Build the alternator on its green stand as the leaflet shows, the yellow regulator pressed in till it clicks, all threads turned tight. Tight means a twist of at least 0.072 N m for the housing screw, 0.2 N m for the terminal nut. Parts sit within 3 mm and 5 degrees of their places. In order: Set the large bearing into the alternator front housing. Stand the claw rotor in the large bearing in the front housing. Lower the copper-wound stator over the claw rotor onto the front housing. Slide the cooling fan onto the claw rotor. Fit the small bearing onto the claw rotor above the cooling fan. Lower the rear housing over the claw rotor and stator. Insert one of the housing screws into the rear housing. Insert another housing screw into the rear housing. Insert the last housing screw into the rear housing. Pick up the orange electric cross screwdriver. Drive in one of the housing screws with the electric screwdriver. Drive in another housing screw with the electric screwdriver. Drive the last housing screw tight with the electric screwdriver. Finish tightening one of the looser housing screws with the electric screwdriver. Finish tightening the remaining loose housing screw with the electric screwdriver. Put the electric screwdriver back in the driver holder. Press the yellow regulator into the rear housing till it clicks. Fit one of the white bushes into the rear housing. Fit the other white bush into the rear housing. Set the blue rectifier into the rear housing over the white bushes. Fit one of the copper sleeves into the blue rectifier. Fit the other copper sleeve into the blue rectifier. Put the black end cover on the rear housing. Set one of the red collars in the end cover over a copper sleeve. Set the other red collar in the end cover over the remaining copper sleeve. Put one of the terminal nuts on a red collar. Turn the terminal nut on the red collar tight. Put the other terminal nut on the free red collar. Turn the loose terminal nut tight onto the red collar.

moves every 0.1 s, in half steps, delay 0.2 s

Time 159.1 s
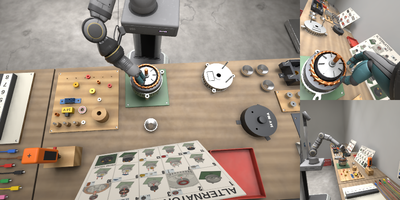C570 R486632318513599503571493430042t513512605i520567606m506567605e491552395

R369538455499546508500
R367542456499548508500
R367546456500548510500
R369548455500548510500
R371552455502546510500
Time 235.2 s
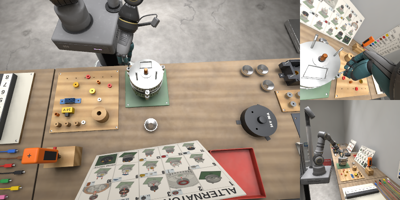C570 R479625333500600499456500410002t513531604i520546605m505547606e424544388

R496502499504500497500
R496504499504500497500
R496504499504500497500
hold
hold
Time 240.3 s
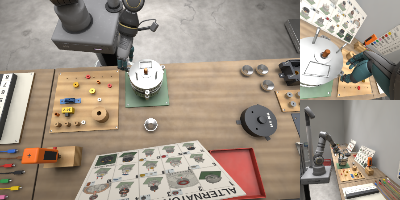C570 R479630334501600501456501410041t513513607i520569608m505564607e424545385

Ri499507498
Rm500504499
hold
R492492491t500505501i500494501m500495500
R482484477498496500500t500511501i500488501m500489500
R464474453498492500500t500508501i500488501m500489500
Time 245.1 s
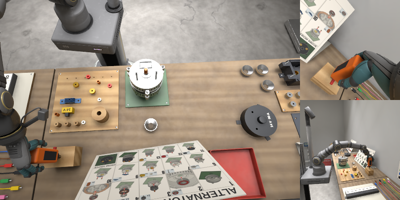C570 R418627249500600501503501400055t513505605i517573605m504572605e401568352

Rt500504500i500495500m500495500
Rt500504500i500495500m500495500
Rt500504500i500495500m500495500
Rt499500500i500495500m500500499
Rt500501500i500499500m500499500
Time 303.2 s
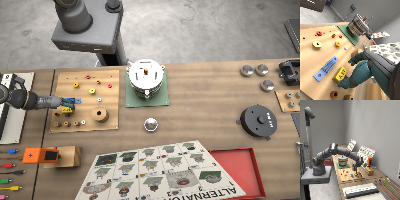C570 R412655297500600500600500506058t513504605i517575606m504575605e377571361

hold
R498514498
R496530499498498500500
R496538499
R498534500
R500522500
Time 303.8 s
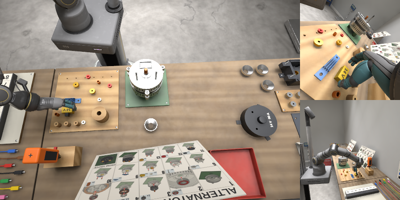C570 R412657297500600500600500506058t513504605i517575606m504575605e376574360

hold
hold
Rt500501500i500498500m500497500
Rt500503500i500496500m500495500
hold
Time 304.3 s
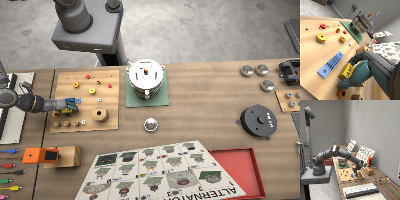C570 R412663297500600499600500507058t513504605i517575606m504575605e376576358

Rt500503500i500496500m500495500
Rt500503500i500496500m500495500
Rt500503500i500496500m500495500
Rt500503500i500496500m500495500
Rt500503500i500495500m500495500
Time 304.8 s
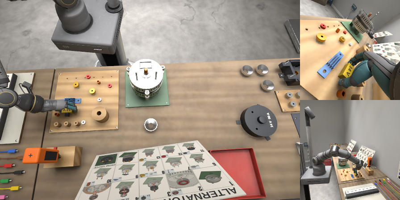C570 R412663297500600499600500507048t513507605i517569606m504567605e376576358

Rt500504500i500495500m500495500
Rt500499500i500494500m500499500
Ri500494500
Rt500507499i500496499m500497499
Rt501521497i500490498m500493498
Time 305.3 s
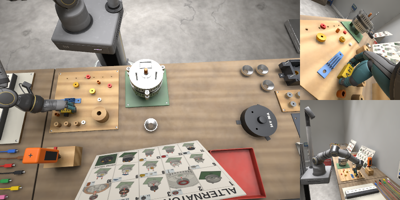C570 R412663297500600499600500507042t513508605i517563606m504563606e376576358

Rt502533492i500483495m500489497
Rt503534491i500480494m500489496
Rt503534490i499478493m500486496
hold
hold
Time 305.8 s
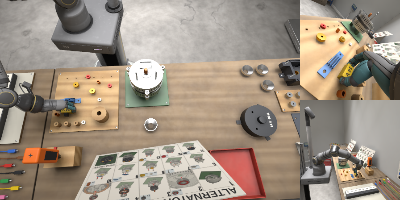C570 R412663297500600499600500507038t513511604i518562605m504562605e376576358

hold
hold
R500484502
R507466503
R526444512
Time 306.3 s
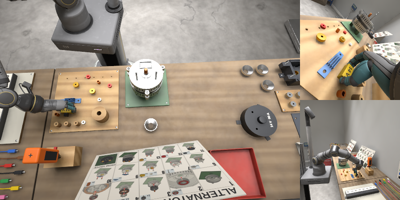C570 R412663297500600499600500507038t514511605i517562605m503562605e376576358

R551432524
R579426537
R599424546502500500500
R612428552
R619432555
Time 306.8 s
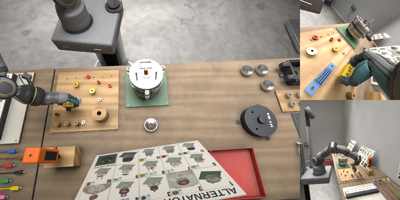C570 R421651301500600499600500507038t514511605i517562605m503562605e379568363

R622438558
R624440558500502500500
R626444560
R625444558
R625448558t501534490
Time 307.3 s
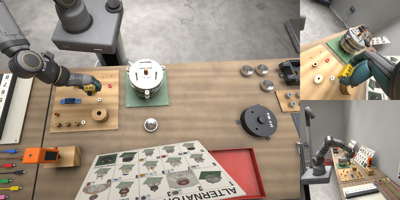C570 R446637313500600500600501506038t514511605i517562605m503562605e389555370

R626448560
R628450559
R626454560
R621462556
R612472552
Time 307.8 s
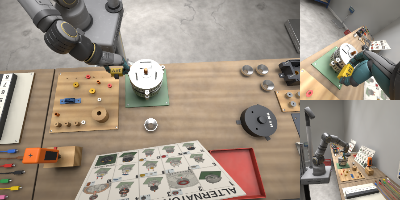C570 R473627325499600499600501506038t513511605i517562605m503562605e401548377

R595492545
R575510534
R546526523
R524530510
R507524503
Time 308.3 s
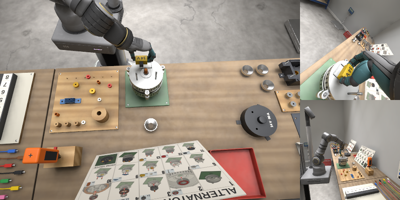C570 R493623335499600500600501506038t513511605i517562605m503562605e410547376

hold
hold
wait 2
R498500500
R500504500500496498500
R502508500
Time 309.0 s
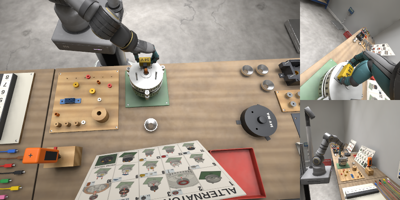C570 R496628336500600500600500506038t513511605i517562605m503562605e412549373

R502512500499494496500
R500512498
R498514500
R498512498
R498514500
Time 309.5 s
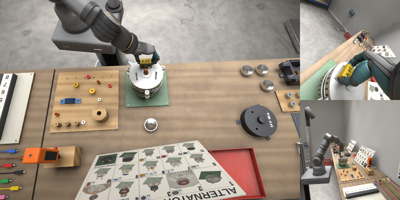C570 R497630336502600499600499509038t513511605i517562605m503562605e411550371

R498514498
R498518498
R498520498
R498524498
R498528498
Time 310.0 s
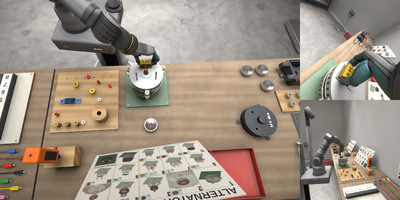C570 R497631336502600499600498509038t513511605i517561605m503561605e411551370

R498532498
R496530499
R500500498500500500500
R498496498
hold
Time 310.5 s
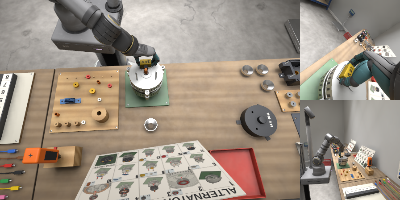C570 R497632336502600498600498509037t512510604i517560605m503560604e411551369

R498500498
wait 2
R496496499500500502500
R496492499
R496490499
hold
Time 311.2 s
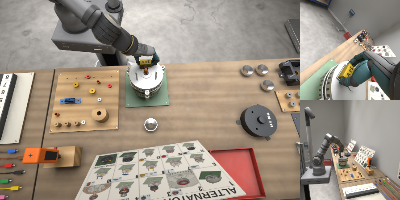C570 R497632336502600499600498509038t512510604i517561605m503561605e411551370

hold
hold
R498498500
hold
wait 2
R498498500500500500500
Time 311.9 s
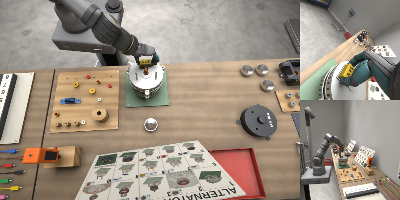C570 R497632336502600499600499509038t512511605i517561605m503561605e411551370

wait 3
Rt503533491
Rt501516498i500490498m500494498
Rt500499500i500501500m500500501
Rm500501500
Rt500499500i500502500m500502500
Rt500499500i500502500m500502500
Rt500498500i500503500m500503500
Rt500494499i500509500m500509499
Rt500496499i500509500m500510499
Rt501498500i501507500
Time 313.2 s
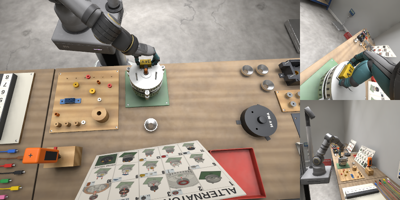C570 R497632336501600499600499509044t512507605i517564605m503564606e411550370

hold
R498492498
R498480498t500501500
R498468498
R498462498
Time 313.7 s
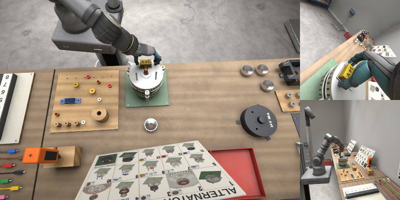C570 R497631336501600499600499509057t513504604i518573605m503574605e411550370

R498468500
R498480498
hold
hold
hold
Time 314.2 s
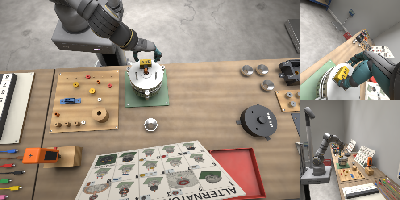C570 R497625336501600499600499509056t513505604i518573605m503574605e411549373

Ri500501500
Rt500498501i500503501m500501501
Rt500493501i501509501m501505501
Rt500488500i502513500m501511501
Rt500487498i502512498m502514500
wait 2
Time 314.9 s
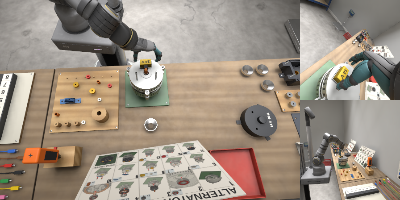C570 R497625336501600499600499509074t513496605i519584606m504581606e411549373

hold
hold
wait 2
R495476497t500508501i500494501m500498499
R489454494500502500500t500513501i500488501m500492499
R472434480500508500500t500516501i500485501m500489500
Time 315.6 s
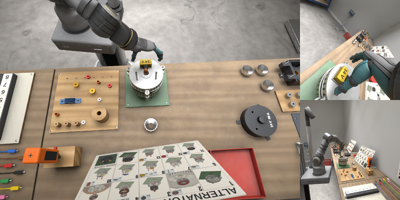C570 R497625336501600499600499509080t513489603i520589604m505589606e411549373

R451434464500516500500t500513500i500487500m500487500
R423452440502526500500t500513500i500488500m500487500
R402476423502534500500t500514500i500488500m500488500
R388504414502538502500t500508500i500488500m500488500
R384524412500540502500t500505500i500495500m500488500
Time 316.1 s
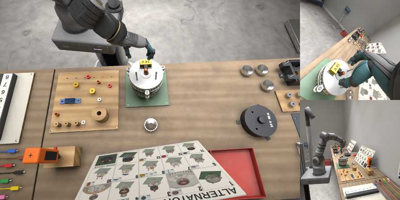C570 R488614329501600499600499499049t513509604i520569605m505573605e410546381

R384540412500540502500t500503500i500495500m500495500
R386548412500540500500i500498500m500495500
R388556414500538500500t500503500
R390560415500538500500t500503500i500498500
R393566417500538502500t501513497i499493498m500493498
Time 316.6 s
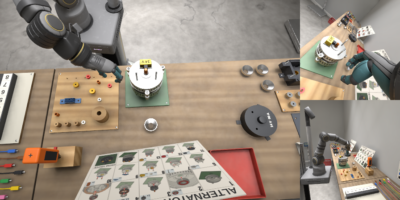C570 R465620311501600499596499471030t513517604i520560605m505561605e405546382

R395570419500536502500t500502500i500499500m500499500
R399580422500536502500t500499500i500502500m500501500
R404586427500534500500i501504501m500503501
R416596435500530500500
R428600445500524500500
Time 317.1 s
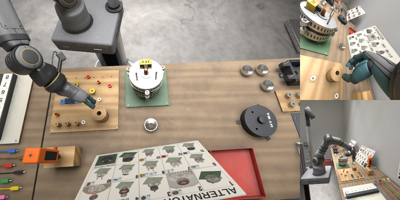C570 R443635294500600500584500446023t513522604i520558605m505558605e396552372

R449598460500518500500
R465590473500512502500
R482572487
R493556493
R498534498498502500500
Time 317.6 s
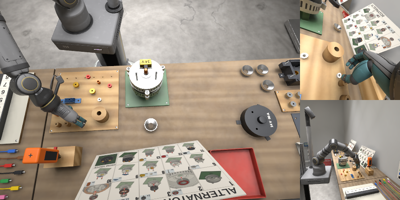C570 R430655284501600501575500434026t513520604i520559605m505559605e389562361

hold
hold
hold
R498510500
R500520500
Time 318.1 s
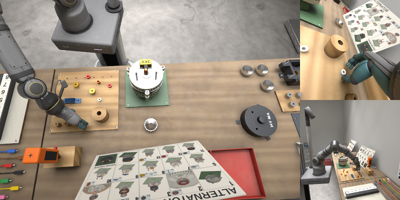C570 R430661284500600500575500433026t513520604i520559605m505559605e388566358

R500526500
R500524500
hold
hold
hold
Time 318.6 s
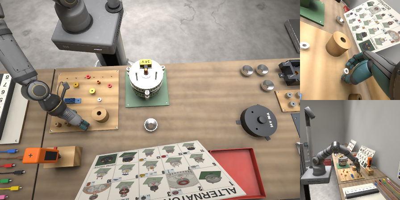C570 R430665284500600500575500433026t513520604i520559605m505559605e387568356

Rt500502500i500497500m500498500
Rt500504500i500495500m500495500
Ri500495500
Rt500504500i500494500m500495500
Rt500503500i500494500m500495500
Rt500503500i500494500m500495500
Rt500503500i500494500m500495500
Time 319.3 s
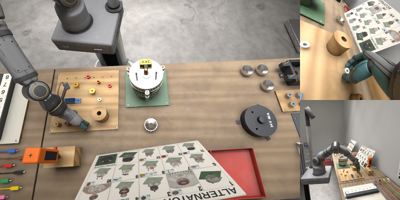C570 R430665284500600500575500433018t513524604i520554606m505554605e387569356

Rt500503500i500494500m500495500
Rt500499500m500497500
Rt500504499i499497499m500499499
Rt501508498i498497498m500498498
hold
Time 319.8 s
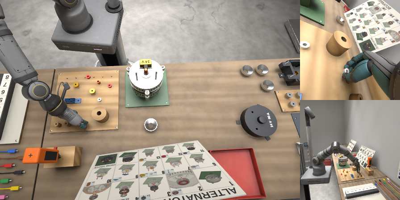C570 R430665284500600500575500433010t513525605i521548606m505548606e387569356

Rt501509498i499496499m500497499
Rt500506499i500497499
hold
hold
R500484500
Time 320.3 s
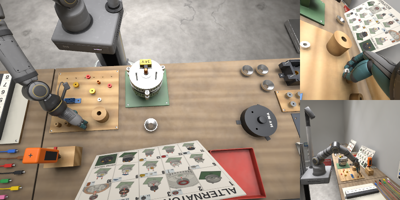C570 R430665284500600500575500433009t513526604i520548606m505549605e387569356

R502466502
R515440508500502500500
R531422515500506500500
R555408527500510500500
R575404538500514500500
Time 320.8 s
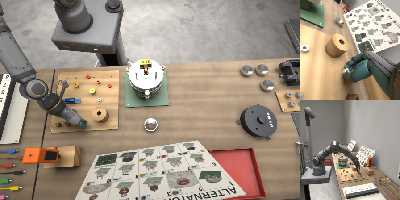C570 R430661284500600500574500433009t512526605i520547605m505549605e388566358

R593406547500518500500
R604410549500520500500t502507498
R608416553500522500500
R613420554502522498500t502508497i499497499m500496498
R613426556502524498500t501508498i499496499
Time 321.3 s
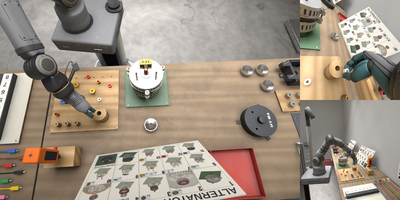C570 R446642292500600500567500426009t512526605i520547605m505549605e402551370

R615428555502524498500
R617430555500524500500t500507498
R619432557500524500500
R622436558500524500500
R621442556500524498500
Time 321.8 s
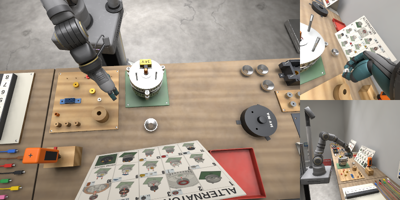C570 R467628302500600500555500417009t513526604i520548606m506549605e417545385

R615450555500524498500
R606460551500522498500
R593478545500520500500
R577496538500516500500
R551514524
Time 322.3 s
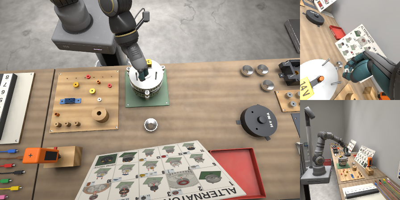C570 R495614315500600500539500408009t513526604i520547606m506549605e424545387

R527522514500506498500
R507520505t501507498i499497499
Rt501506499i499498499m499497499
hold
R498500498
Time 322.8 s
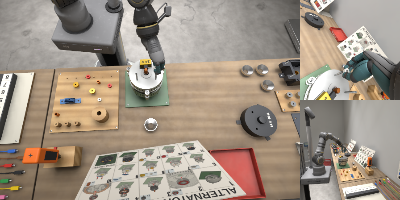C570 R506616321500600500532500405009t513526604i520547606m506549605e430547385

hold
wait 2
R498498498
R497498496
hold
hold
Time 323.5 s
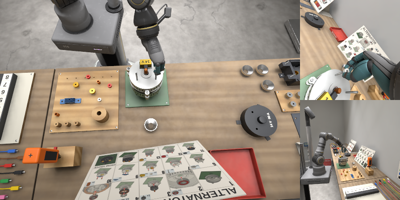C570 R506617321501600500532499405009t513526605i520548606m505549605e430547385

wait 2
R498500498500500502500
hold
R498502498501500504500
hold
R500502498
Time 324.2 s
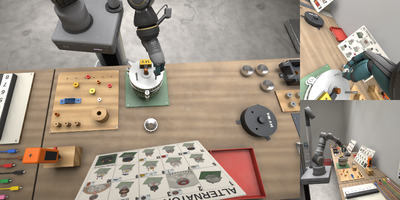C570 R506617320500600500532500405009t513526605i520548606m505549605e431547384

R500502498500500502500
R499502496501500504500
hold
R500504498
R498504498
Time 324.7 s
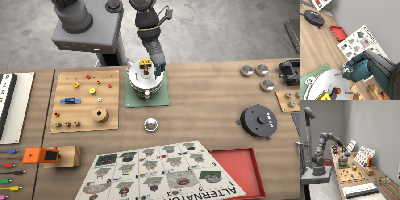C570 R506617320498600500532501405009t513526605i520548606m505549605e432548383

R498508498
R498510498
R498520500
R498532500
R498550500
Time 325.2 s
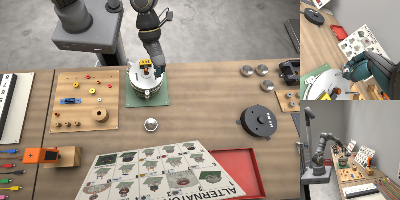C570 R506619320497600500532501405009t513526605i520548606m505549605e432548383

R498562498502500502500
R498560498
R496548499
R496530501t500506498
hold
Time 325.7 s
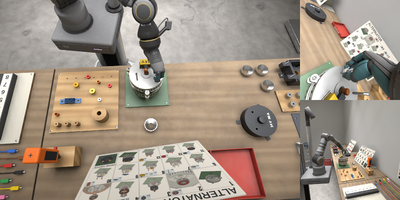C570 R506629320496600501532502405009t513526605i520548606m505549605e435550380

hold
hold
hold
Rt500503500i500498500m500498500
Rt500500501i500499500m500499500
